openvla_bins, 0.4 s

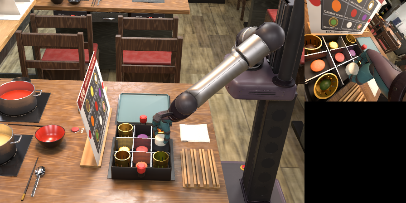R 32 134 1571, -3 84 54, -57 -46 68, 26, tips 15 18 124, 15 74 126, 6 43 69, -10 41 62, -21 40 56. Base. Camera 1060, 3 -84 -54

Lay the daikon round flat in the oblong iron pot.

128 136 133 128 128 128 30 128 128 128 128 128 128 128 128 128 128 128 128 128 128 128 128 128 128
